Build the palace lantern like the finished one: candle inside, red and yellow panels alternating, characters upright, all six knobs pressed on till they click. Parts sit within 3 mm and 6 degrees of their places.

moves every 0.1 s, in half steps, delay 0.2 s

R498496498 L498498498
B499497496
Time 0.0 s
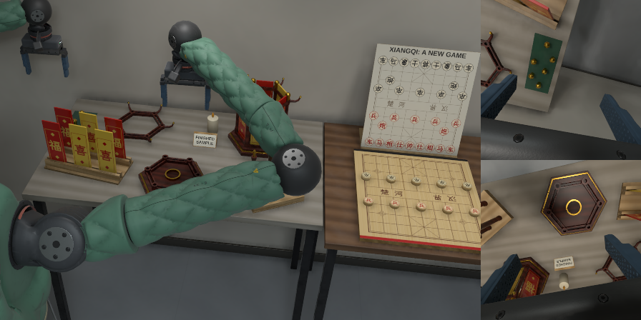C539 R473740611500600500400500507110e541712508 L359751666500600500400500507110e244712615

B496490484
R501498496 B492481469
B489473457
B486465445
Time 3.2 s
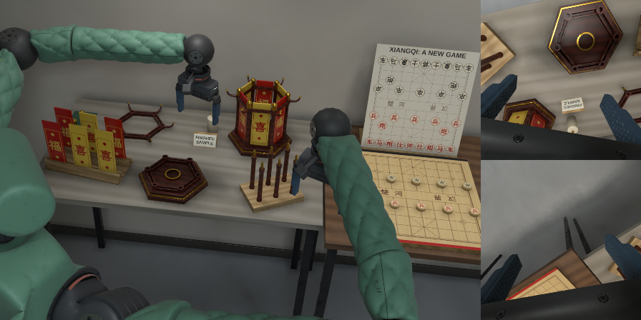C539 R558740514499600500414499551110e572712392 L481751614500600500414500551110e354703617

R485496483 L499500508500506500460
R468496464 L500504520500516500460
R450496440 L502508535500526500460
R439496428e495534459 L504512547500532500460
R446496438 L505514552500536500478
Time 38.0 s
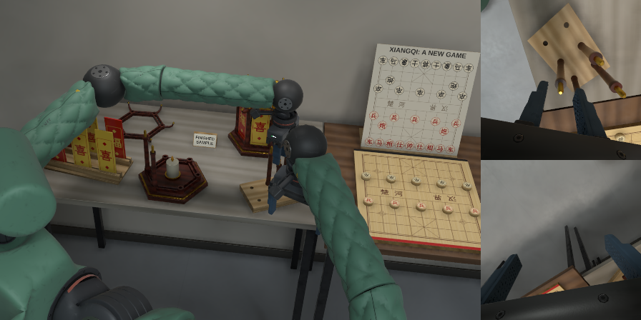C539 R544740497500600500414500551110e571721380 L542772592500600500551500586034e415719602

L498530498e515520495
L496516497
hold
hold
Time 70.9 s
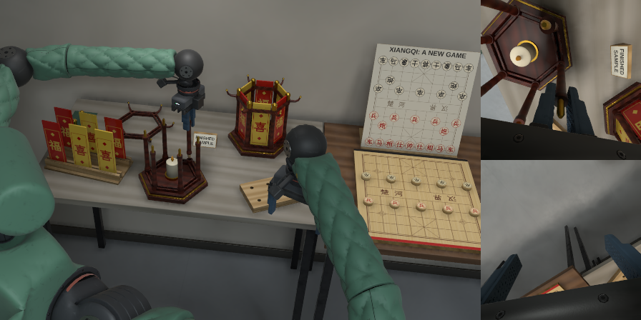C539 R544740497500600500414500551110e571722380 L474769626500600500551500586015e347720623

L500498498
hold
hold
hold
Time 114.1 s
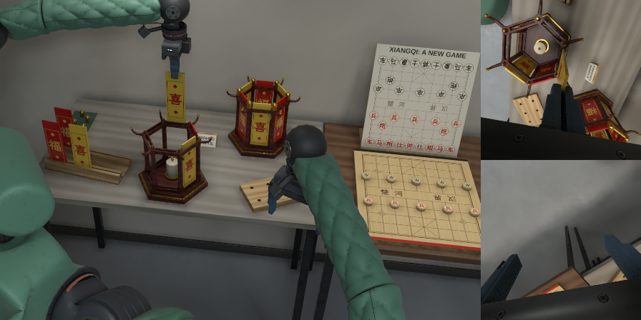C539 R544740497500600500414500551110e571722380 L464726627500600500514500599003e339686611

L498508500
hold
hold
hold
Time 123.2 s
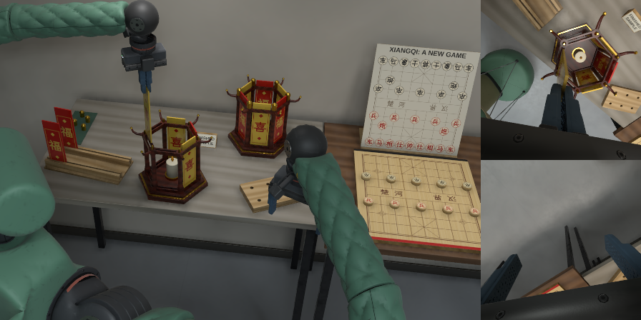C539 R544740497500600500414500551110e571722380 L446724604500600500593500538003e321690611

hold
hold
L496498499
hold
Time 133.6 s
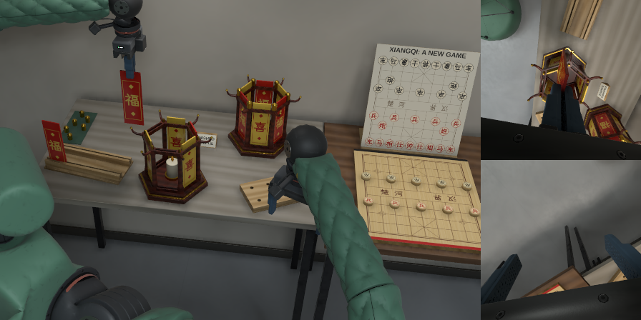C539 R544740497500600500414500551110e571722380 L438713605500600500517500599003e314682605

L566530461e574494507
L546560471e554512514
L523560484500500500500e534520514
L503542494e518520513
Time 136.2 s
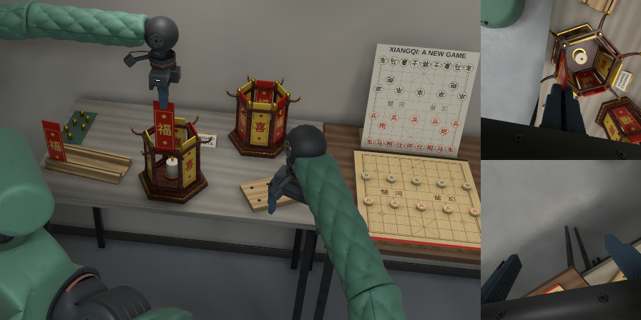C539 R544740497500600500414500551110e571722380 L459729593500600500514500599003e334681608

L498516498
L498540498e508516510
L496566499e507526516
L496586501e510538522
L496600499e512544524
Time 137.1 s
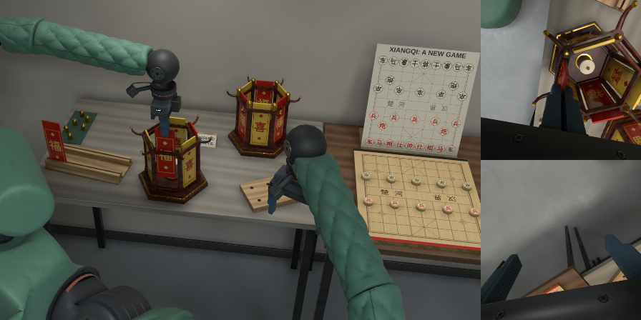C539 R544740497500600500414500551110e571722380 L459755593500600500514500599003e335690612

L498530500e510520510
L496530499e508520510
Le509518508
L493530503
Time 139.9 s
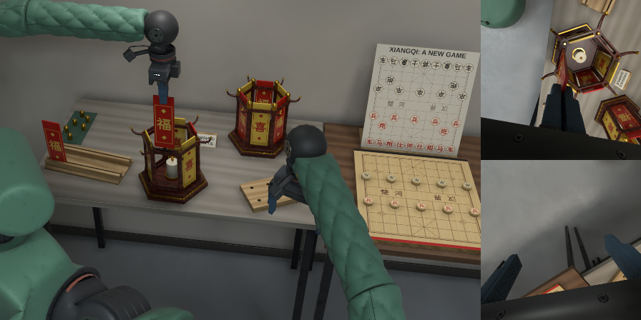C539 R544740497500600500414500551110e571722380 L459725593500600500514500599003e334679606

L496500497
L494506497
L494510499500500498500
L496510499
L496512499
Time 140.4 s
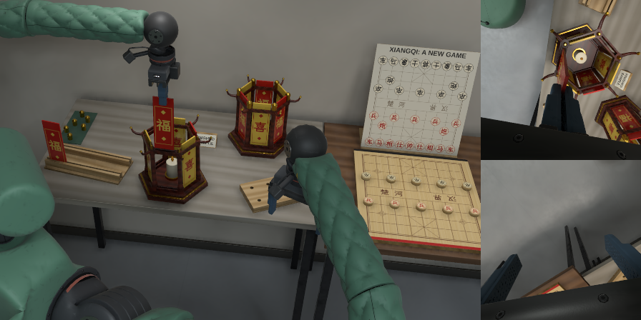C539 R544740497500600500414500551110e571722380 L459726593500600500514500599003e333679607

L498512498
hold
L496500499
hold
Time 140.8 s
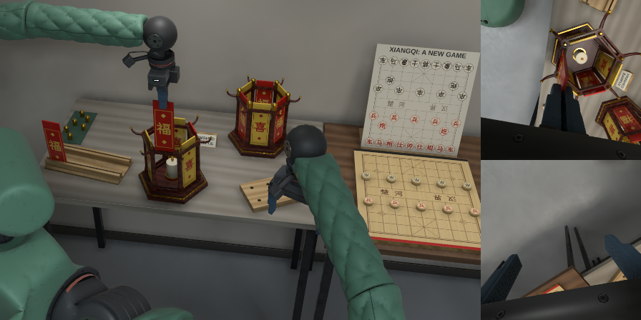C539 R544740497500600500414500551110e571722380 L459729593501600500514500599003e333681607

hold
L498516500
L498538500e512516510
L496568499e511526516
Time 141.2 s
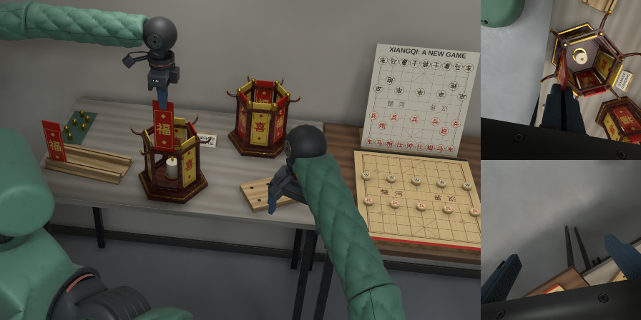C539 R544740497500600500414500551110e571722380 L459729593501600500514500599003e333681608

L496588499e513536520
L496600499e514544523
L496596499e516546523
L496576497e515536519
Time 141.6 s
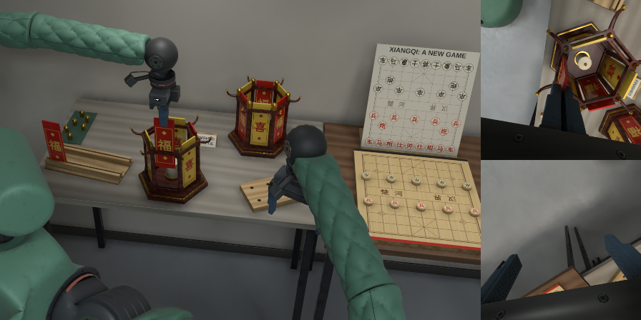C539 R544740497500600500414500551110e571722380 L459746593500600500514500599003e333686610

L496554497500500500500e514524513
L496540499e514522511
L496540499e512524510
L494542501e510524510
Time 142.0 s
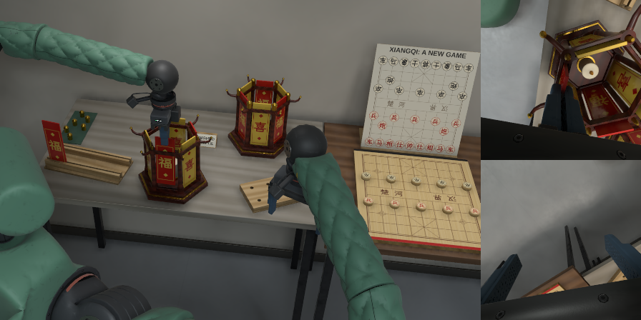C539 R544740496500600500414500551110e571722380 L459760592500600501514499599003e334692614

hold
L493530503
hold
hold
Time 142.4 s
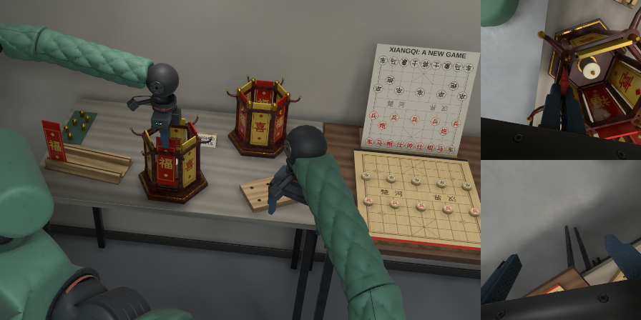C539 R544740497500600500414500551110e571721381 L460762592501600501514499599004e335694614

L492514501
L492498501
L492480501
L492458499e507482493
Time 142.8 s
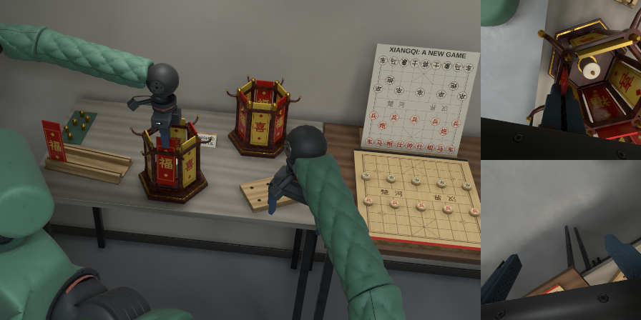C539 R544740497500600500414500551110e571722381 L460762593501600500514500599003e335694614

L495442495e508472489
L497442495e510478492
L498446500e505486495
L498450500e507486493
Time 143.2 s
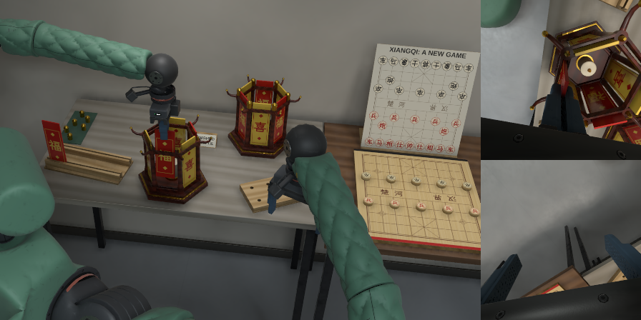C539 R543740497500600500414500551110e571722380 L459754593500600500514500599003e334690612

L496448499e507486493
L496448499e507486493
L496448499e509486494
L498448500e509486494
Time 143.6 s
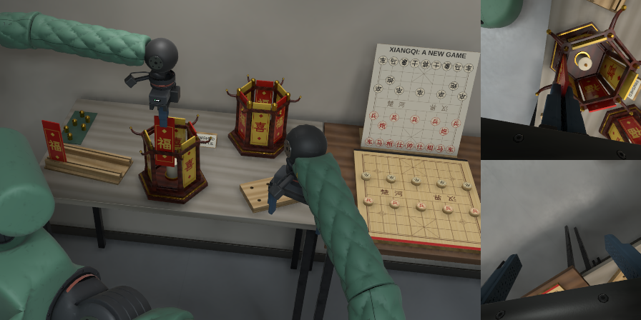C539 R544740497500600500414500551110e571722380 L459742593500600500514500599003e333686610

L498448500e511486494
L498450500e509486494
L498456498e511488494
L498464498e513492496
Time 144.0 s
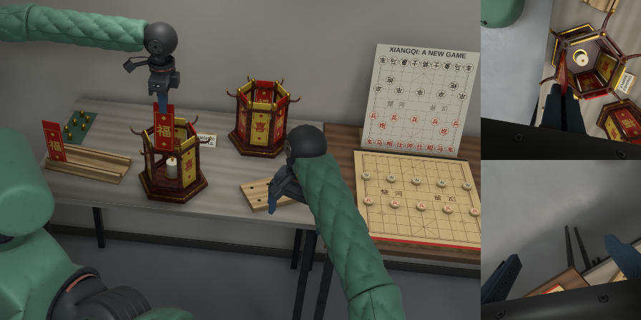C539 R544740497500600500414500551110e571722380 L459731593500600500514500599003e333682608

L498476500e513496498
L498488500
hold
L496496499
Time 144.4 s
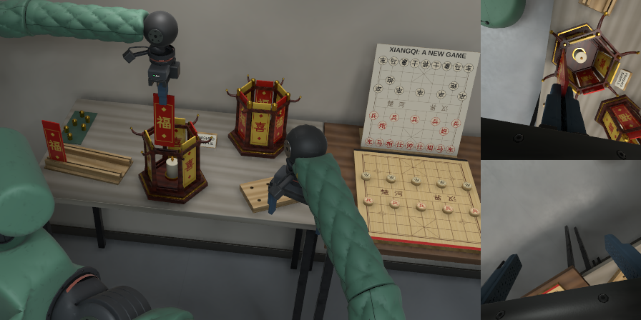C539 R544740497500600500414500551110e571722380 L459725593500600500514500599003e333679606

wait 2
L498500500
L500504500
L498508500
L496512499
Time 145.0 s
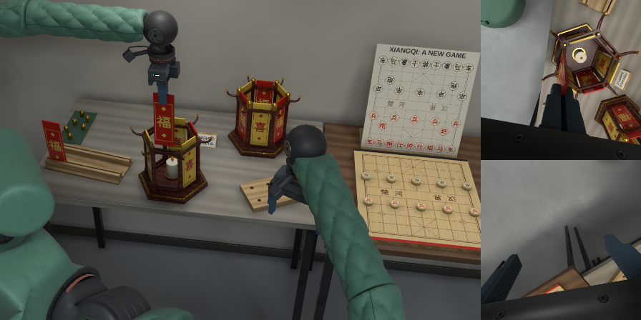C539 R544740497500600500414500551110e571722380 L459725593500600500514500599003e333679606

L496512499
L498510500
L498506500
hold
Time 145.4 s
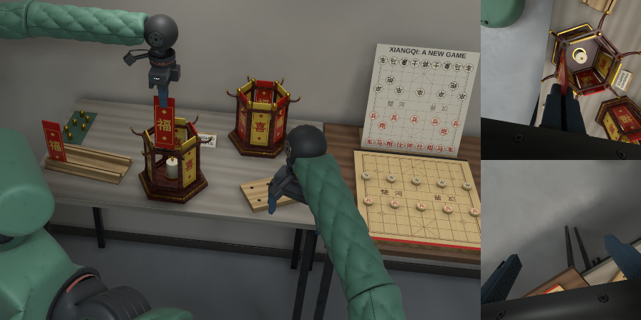C539 R544740497500600500414500551110e571722380 L459728593500600500514500599003e333680607

L496498497
hold
L496500499
L496516499
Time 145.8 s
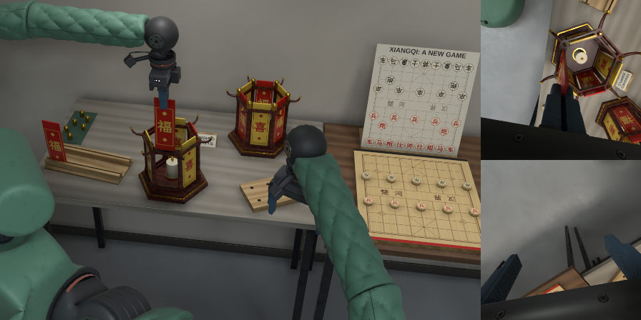C539 R544740497500600500414500551110e571722380 L459729593500600500514500599003e334681607

L496538499e508516510
L496572499e509526516
L496612501e508548526
L493632507e509558530
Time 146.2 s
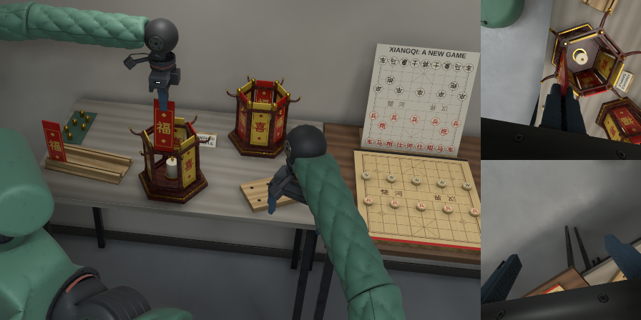C539 R543740496500600500414500551110e571722380 L459731592500600501514499599004e334681608

L491634506e509558530
L489614504e510548524
R496496499 L498498500501500496500
L496498499502500498500
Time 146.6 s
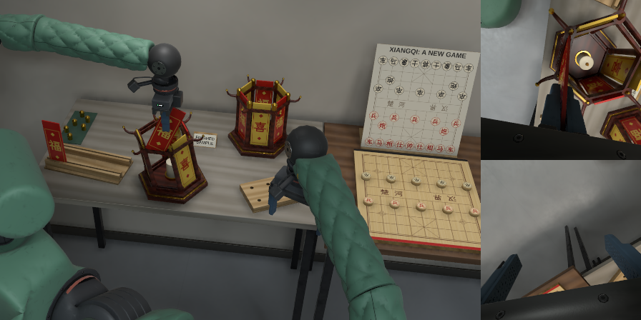C539 R544740497500600500414500551110e571721381 L460748592498600500514500599004e336687611

hold
hold
L494506499
hold
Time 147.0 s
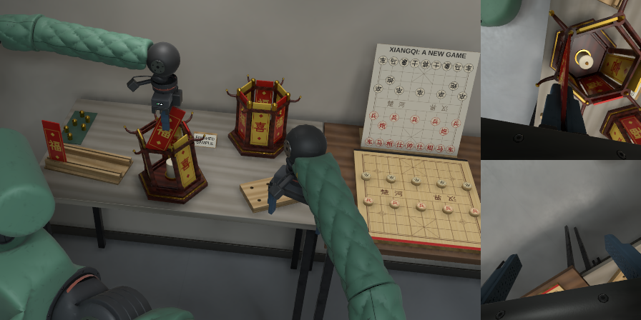C539 R544740497500600500414500551110e571722381 L460747593501600501514499599003e334688611

L496504499
L496502499
L496500499
L496500499
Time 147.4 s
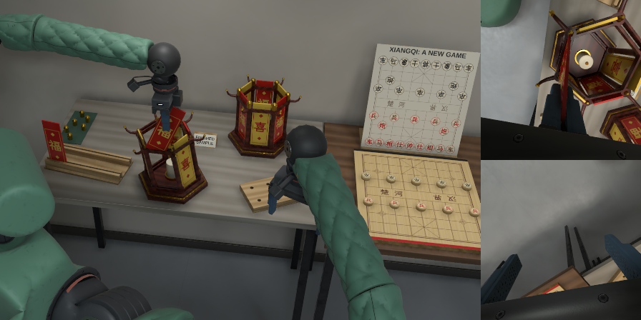C539 R544740497500600500414500551110e571722380 L461747592500600501515499599003e335687611

L498498500
L498494500
L496482499
L494466499
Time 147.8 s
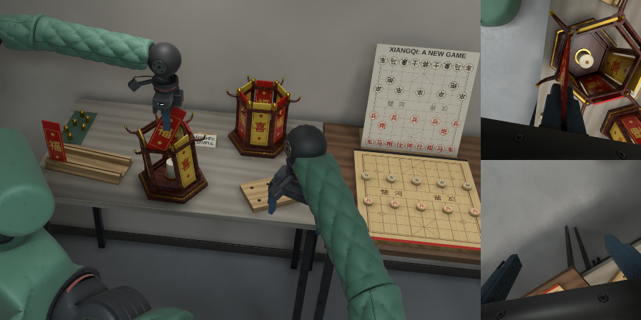C539 R544740497500600500414500551110e571722380 L461746592500600501514499599003e335687611

L494456499e512482492
L496450497e510480490
L498448500e510484492
L498450500e511488494
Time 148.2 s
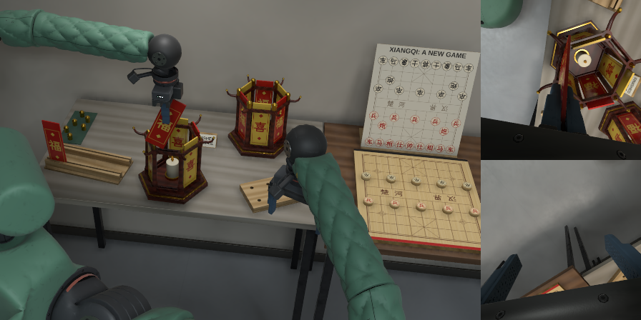C539 R544740497500600500414500551110e571722380 L461739592499600501514499599003e336685610

L498450500e511486494
L494456501e509488494
L488470500
L486482502498498500500
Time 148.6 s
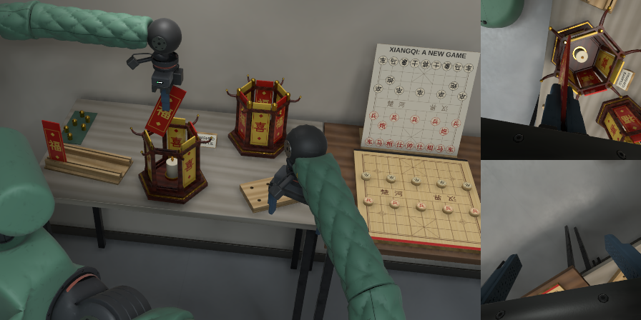C539 R544740497500600500414500551110e571722380 L461729592499600501514499599003e336680607

L489488502
L494492501
hold
hold
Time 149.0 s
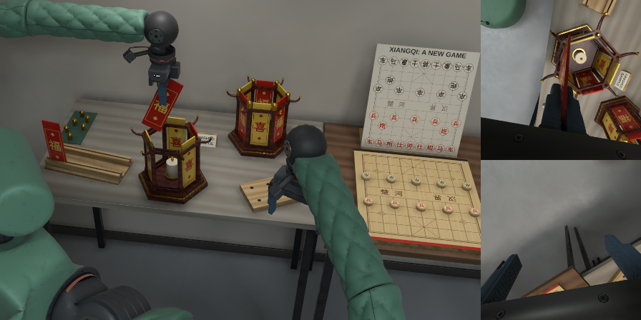C539 R544740497500600500414500551110e571722380 L459725593499600500514500599003e334679607

hold
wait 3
L498498498
hold
L498498500
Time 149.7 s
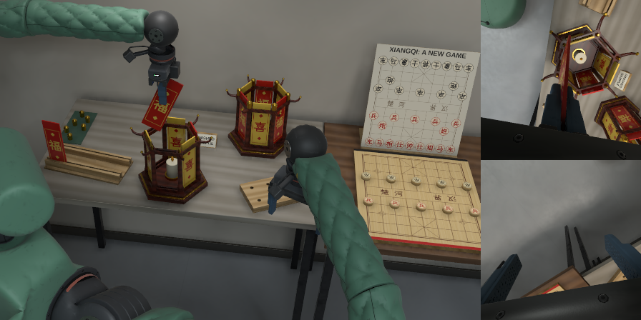C539 R544740497500600500414500551110e571722380 L459725593499600500514500599003e334679607

hold
hold
L484500509498502498500
L468504523497502493500
L448510542496504487500e437538513
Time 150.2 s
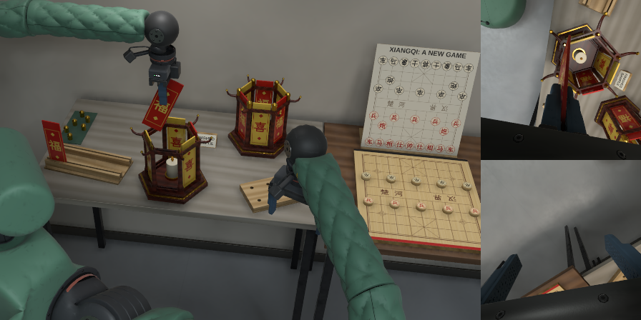C539 R544740497500600500414500551110e571722380 L459726593499600500514500599003e334679607

L432514553497506483500e414550513
L425514558497506481500e407558510
L425514560495506481500e408562506
L426516560495506481500e410562503
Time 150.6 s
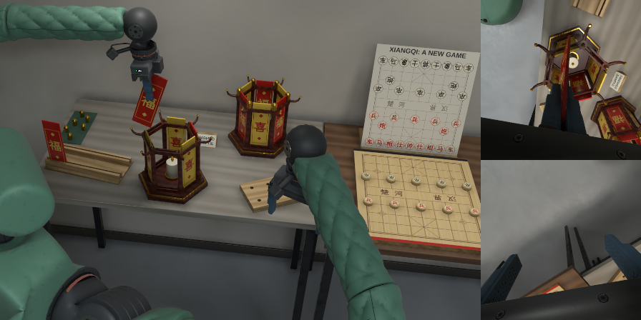C539 R543740497500600500414500551110e571722380 L447728603510599497517501598003e319687609

L426516562497506481500e411566499
L424516562497504481500e416566493
L426522560497504481500e421562488
L431536555497506483500e425558485
